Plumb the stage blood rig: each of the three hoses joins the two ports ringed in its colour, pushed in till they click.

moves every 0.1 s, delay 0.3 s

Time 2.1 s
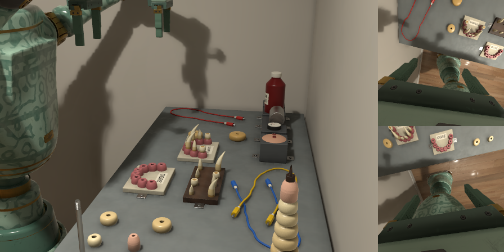C520 R438545533500600501484501401110e418507465 L481553611500600500486500401110e440517667

hold
R499500500 L499500500 B501500499
B503499496
B506497493
B509496489
B512495485
B514494481
L500499500 B517492478
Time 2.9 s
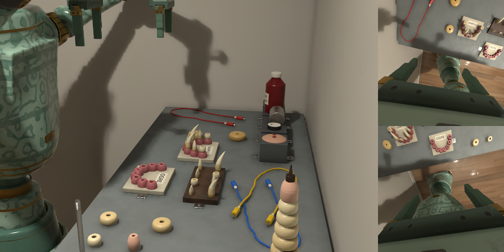C520 R439545530500600500483501402110e419507463 L484553607500600500484500401110e444517664

B519491475
B522491472
B523490470
B525489468
B526488467
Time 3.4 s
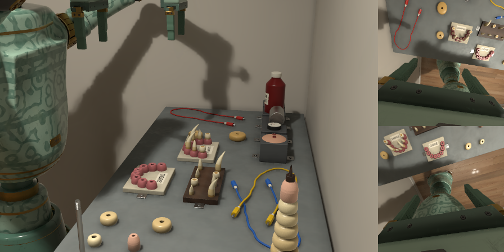C520 R444545518500600501474501403110e418507452 L495552591500600500476500403110e460517651

B527488466
B527488465
B527488464
B527488464
B527488466
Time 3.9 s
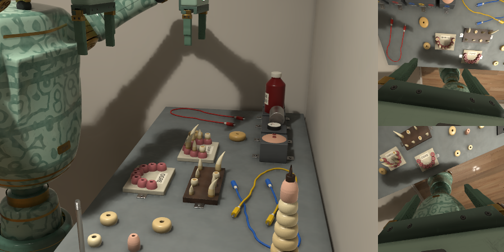C520 R450545501500600501464501407110e417507441 L508553569500600500465500406110e477517634

B526488467
B525488468
B524489470
R499499500 B522491472
B519492475
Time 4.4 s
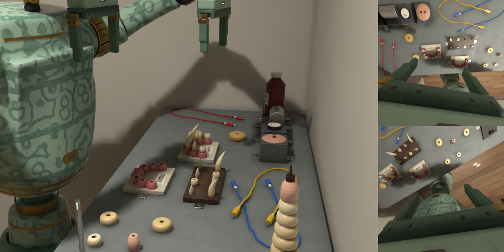C520 R454545480500600501452501412110e412507423 L521553538500600500453500412110e501517605

B517492478
B515493481
B512495484
B509496488
B507497492
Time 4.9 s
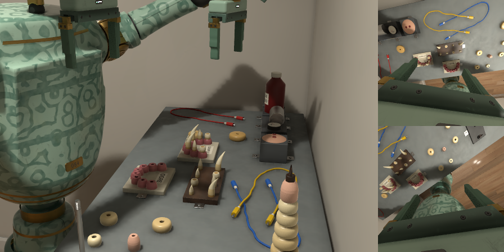C520 R455545465500600501444501417110e408507412 L526553518500600500445500416110e513517586

hold
hold
hold
hold
hold
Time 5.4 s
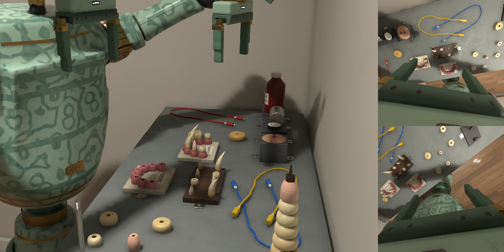C520 R455545461500600501442501419110e407507409 L528553512500600501443500418110e516517580

L500501501500500500460
L500506511500500499460
L501513523499500499460
L502520535499499499466
L503525542499499498500
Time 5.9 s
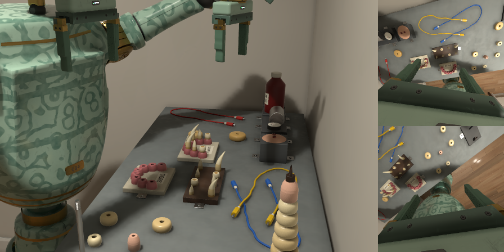C520 R455545461500600501442501419110e407507409 L528553513500600500443500418080e516517580

L503527545499500498500
L503527546499500498500
L503527546499499498500
L503528546499499498500
L503528546499499498500
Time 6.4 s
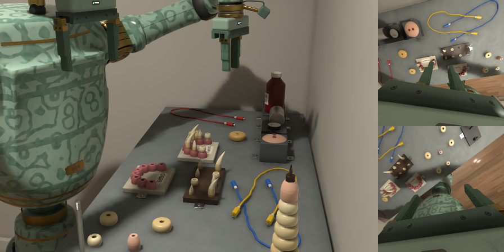C520 R455545461500600501442501418110e407507409 L529565532503600498443500418036e514527599

L503528546499499498500
L503528546499499498500
L503528546499500498500
L503527547499500498500
L503528547499499498500
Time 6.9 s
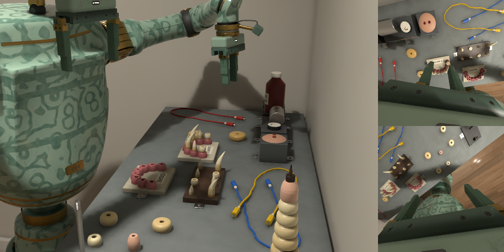C520 R455545461500600501442501419110e407507409 L531580556507600495445500417036e502544621

L503528546499499498500e461524521
L502528546499499498500e462527516
L503527546499499498500e464527512
L503527546499499498500e465525509
L503528547500500498500e467524506
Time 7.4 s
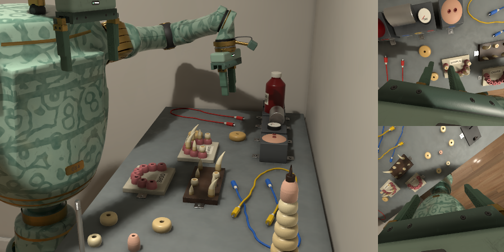C520 R455545461500600501442501419110e407507409 L532595581510599493445500416036e482557636

L503528547500500497500e470525502
L503528546499499497500e473526499
L503527546e478527496
L503526544499499498500e483525494
L503524541499499498500e487523493
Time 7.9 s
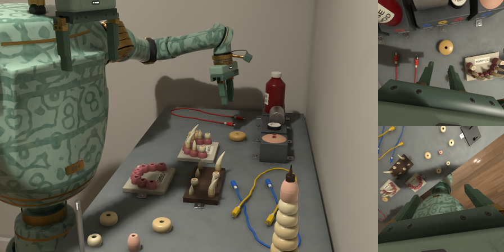C520 R455545461500600500442501419110e407507409 L534611607515598490446500416036e462573640

L503518532500499498500
L502512522
L501506512500500499500
L500502506
L501500502
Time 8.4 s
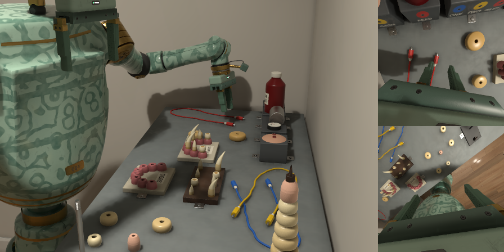C520 R455545461500600500442501419110e407507409 L535622625517598489447500415036e456582637

hold
hold
hold
hold
hold
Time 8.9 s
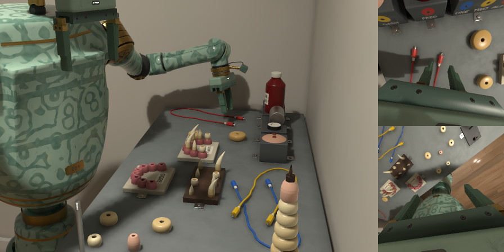C520 R455545461500600500442501419110e407507409 L536623627517598489447500415036e456584637

L502511499
L504523498e501513493
L504528497500501500500e502517491
L503526497
L502521499
L501513500
L500506500e498500500
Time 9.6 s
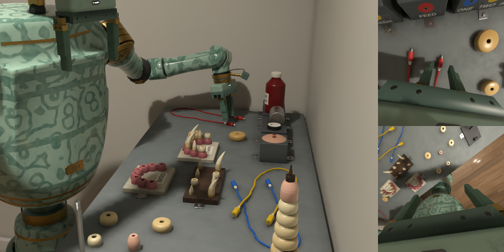C520 R455545461500600500442501418110e407507409 L537631626517598488446499416036e456588635

Le498498501
L499503500500500500500
hold
hold
L499502500500501500500
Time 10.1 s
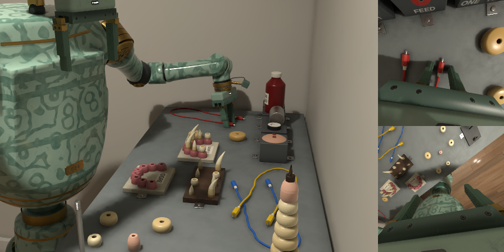C520 R454545461500600500442501418110e407507409 L538637626518598489446500416036e456589634

L499501500500502500500
hold
hold
L499501500500500501464
hold
L499501500500500500500
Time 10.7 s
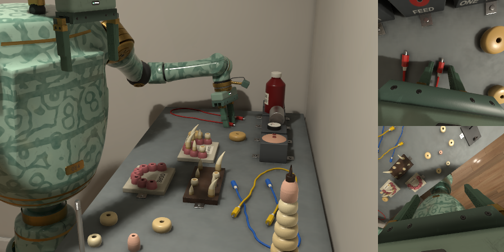C520 R455545461500600500442501419110e407507409 L538637626518598488445500417035e456589634

hold
L499499498
L502492492500499501500
L506483483500498500500
L509473474500497500500e514484506
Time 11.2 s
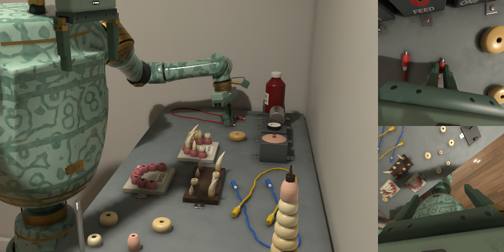C520 R455545461500600500442501419110e407507409 L538637626518598489445500417012e456589634

L512467468500496500500e519483505
L513464464500495500500e524478505
L513465463499494500500e526474504
L512466461499493500500e528473502
L512468459499492500500e532473498
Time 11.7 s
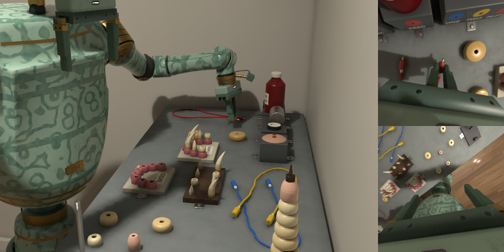C520 R455545461500600500442501419110e407507409 L541627616518598490448501414012e461583636

L510475456500490500500e532472496
L509484454500487500500e532473493
L504502457499485500500e528474492
L500518462499484500500e523473493
L499533475499488500500e518478493
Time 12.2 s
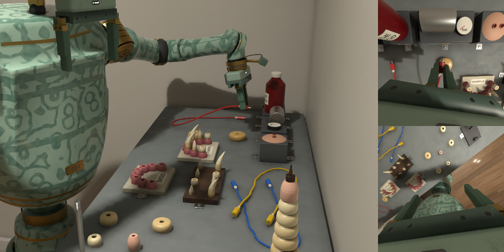C520 R455545461500600500442500419110e407507409 L548610593520598493463501407012e480566635

L501539487499494500500e513483495
L502535496e509489496
L501526499e506494497
L501514501e504497498
L500506501
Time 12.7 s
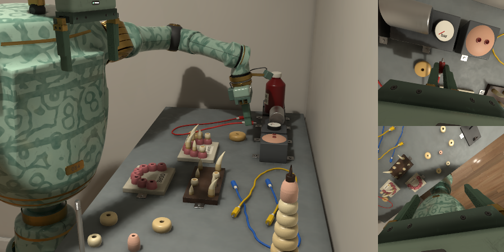C520 R455545461500600500442501418110e407507409 L549621579520598497482500402012e488556632

hold
hold
hold
hold
hold
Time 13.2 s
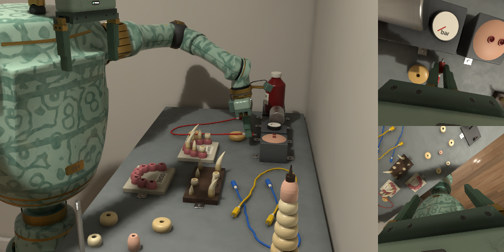C520 R455545461500600500442501419110e407507409 L549628579520598496482500402012e490555631

hold
L505500502
L510500503
L512500501
L511500499
L510499498
L512500497
L516500497
L518500497
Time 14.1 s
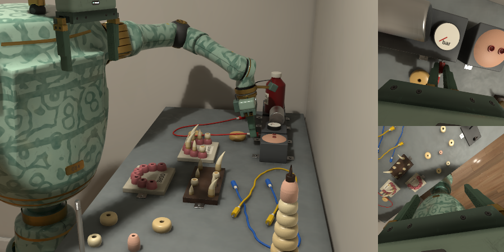C520 R454545461500600500442501418110e407507409 L553628579520598497482500402012e493553629

L517500497
hold
hold
hold
L506499499
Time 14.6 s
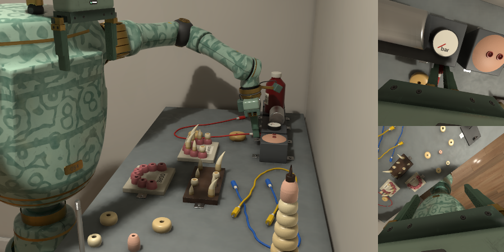C520 R454545461501600500442501418110e407507409 L555629579517598497482500402012e496553627

L501499499
L499499499
L498499499
hold
hold
L499499499499500500523
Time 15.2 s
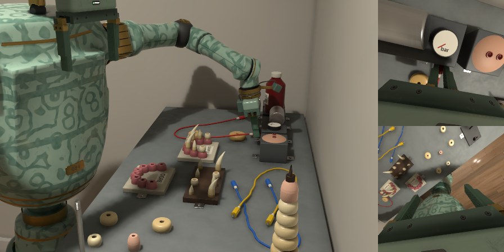C520 R455545461500600500442501419110e407507409 L556629579519598497482501402012e495553628

L499497499
L497487501
L495475505500499499500
L494468517500496498500
L494466530500493498500
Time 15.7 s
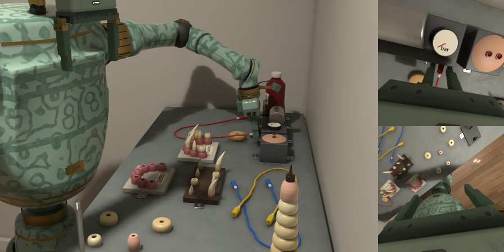C520 R455545461500600500442501419110e407507409 L555628579520598496482500402035e494553628

L496471542500491497500
L498478548500489496500e470513514
L499484553500487496500e469514513
L498488554500487496500e470512511
L496497554500486496500e471511509
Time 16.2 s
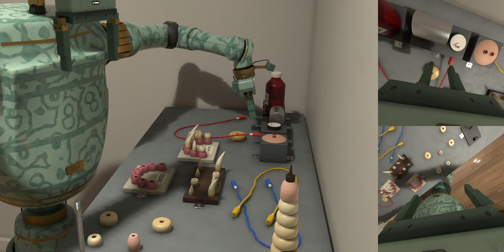C520 R455545461500600500442501419110e407507409 L553613590524597498491500400035e483556635

L494506554501485495500e471513507
L492515552501485495500e473513505
L490521549502486496500e473512504
L489526543502487496500e476513502
L490527537502488496500e480515500
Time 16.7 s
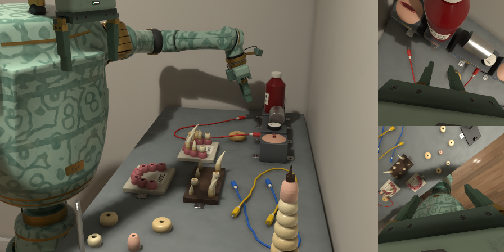C520 R455545461500600501442501419110e407507409 L552610618531595504515499401035e467563641

L492523528501491497500
L494517519501494498500
L496509510501496499500
L498504504
hold
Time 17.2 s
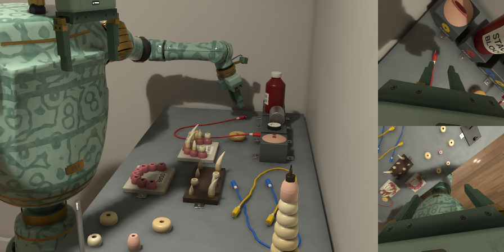C520 R455545461500600500442501419110e407507409 L547622639535593514536500407035e456570642

hold
hold
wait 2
L505509502
L509519505500499500500e509507497
L511524506
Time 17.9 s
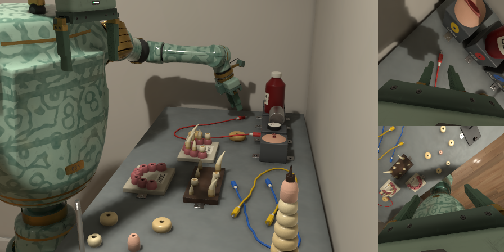C520 R455545461500600500442501419110e407507409 L546625642536592516539500408035e455570642

L509523505
L505518503
L501512501500500499500
hold
L499504500
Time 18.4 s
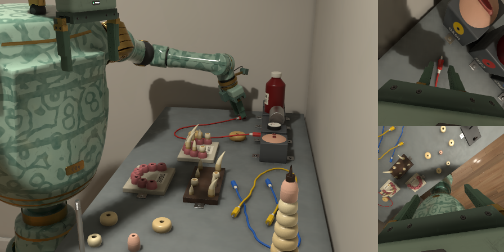C520 R455545461500600500442501419110e407507409 L550634644535592516540501408035e459572640

L499504500499499501465
hold
L500504500499500500500
hold
L501501497499502500500
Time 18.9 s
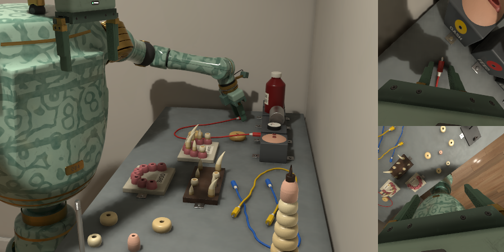C520 R455545461500600500442501418110e407507409 L550636644536592517540501408029e460573640

L503494493499506500500
L504485489499511500500e499500500
L504477485500515500500
L504475483500517500500
L504477482500518500500
